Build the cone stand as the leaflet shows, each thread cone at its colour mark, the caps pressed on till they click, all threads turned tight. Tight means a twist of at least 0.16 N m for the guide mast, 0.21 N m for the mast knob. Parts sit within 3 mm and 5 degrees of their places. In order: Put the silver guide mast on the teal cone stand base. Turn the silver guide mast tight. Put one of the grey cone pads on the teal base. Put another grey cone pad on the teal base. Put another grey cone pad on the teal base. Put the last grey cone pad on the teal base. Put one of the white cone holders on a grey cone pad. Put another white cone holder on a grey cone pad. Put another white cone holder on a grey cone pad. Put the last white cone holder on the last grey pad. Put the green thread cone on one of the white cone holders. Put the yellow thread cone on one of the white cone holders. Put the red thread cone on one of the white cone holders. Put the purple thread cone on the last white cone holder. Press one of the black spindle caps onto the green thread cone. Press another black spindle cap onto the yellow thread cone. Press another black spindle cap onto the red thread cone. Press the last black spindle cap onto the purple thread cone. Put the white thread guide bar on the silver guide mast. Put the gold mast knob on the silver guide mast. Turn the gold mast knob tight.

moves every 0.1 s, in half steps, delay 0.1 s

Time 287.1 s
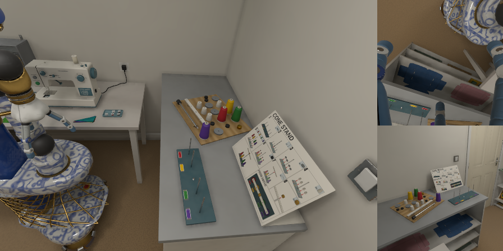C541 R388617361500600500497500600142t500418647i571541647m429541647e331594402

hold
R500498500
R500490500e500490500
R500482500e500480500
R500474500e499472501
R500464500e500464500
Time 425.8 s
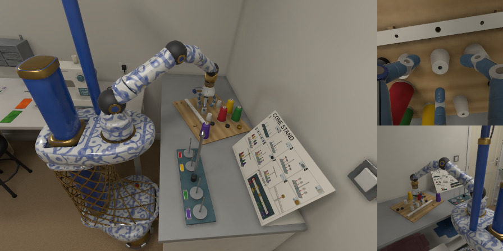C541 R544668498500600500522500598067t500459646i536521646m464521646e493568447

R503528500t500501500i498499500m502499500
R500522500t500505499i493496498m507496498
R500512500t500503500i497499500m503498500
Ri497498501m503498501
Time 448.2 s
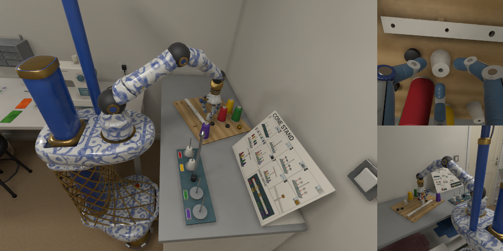C541 R551671482500600500500500600046t500469646i527516647m473515646e496567439

R499512499
R499504499
hold
hold
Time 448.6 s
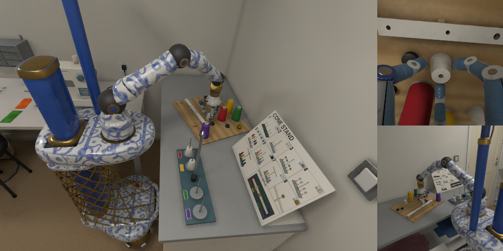C541 R551673482500600500500500600046t500469646i527516647m473515646e496568439

Rt500502500i498498500m502499500
Rt500508500i493496500m507496500
Rt500512500i490494500m510495500
Rt500506500i495497500m504498500
Rt500504499i494497498m505497498
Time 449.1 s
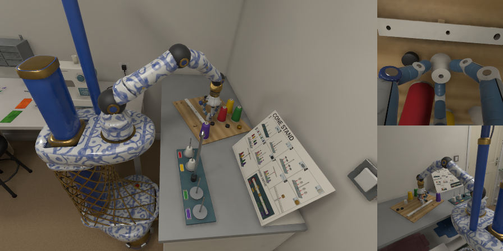C541 R551673482500600500500500600028t500478647i520511647m481511646e496568439

Rt500507497i490494495m510494496
R500496500t500511496i486492493m514492494
R496480496t500510496
R487462488
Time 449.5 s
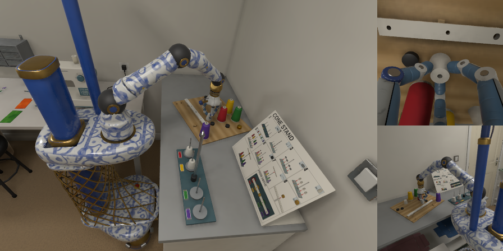C541 R551671482500600500500500600024t500480646i518510646m483510646e496566439

R468458467
R448462445
R436468428500500503500
R430472420
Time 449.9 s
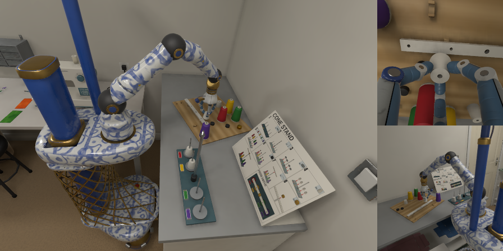C541 R541663471500600501500499600024t500480646i517510646m483510646e488553431

R431476416500500503500
R433478411500500503500
R435480408
R438482408500502503500
